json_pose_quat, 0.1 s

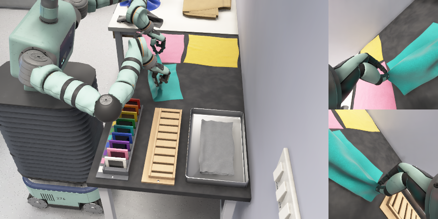R 527 -55 73, -8 -2 -100, 98 16 -9, 0, tips 11 27 104, 15 38 104, 6 38 53. L 489 151 86, -8 -2 -100, -95 -29 8, 0, tips 13 -35 102, 14 -48 103, 6 -38 53. Base. Camera 659 -1122 973, -8 71 -70, 99 11 0
{"right": {"position": [0.527, -0.055, 0.073], "rotation": [0.026, -0.646, -0.762, 0.035], "gripper": 0.000, "thumb": [0.011, 0.027, 0.104], "index": [0.015, 0.038, 0.104], "middle": [0.006, 0.038, 0.053]}, "left": {"position": [0.489, 0.151, 0.086], "rotation": [0.033, 0.801, -0.597, -0.026], "gripper": 0.000, "thumb": [0.013, -0.035, 0.102], "index": [0.014, -0.048, 0.103], "middle": [0.006, -0.038, 0.053]}, "base": [0.000, 0.000, 0.000]}

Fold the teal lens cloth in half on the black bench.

{"right": {"position": [0.540, -0.052, 0.068], "rotation": [0.021, -0.646, -0.763, 0.027], "thumb": [0.013, 0.038, 0.101], "index": [0.017, 0.029, 0.100]}, "left": {"position": [0.502, 0.154, 0.079], "rotation": [0.024, 0.802, -0.597, -0.021], "thumb": [0.014, -0.038, 0.101], "index": [0.015, -0.046, 0.103]}}
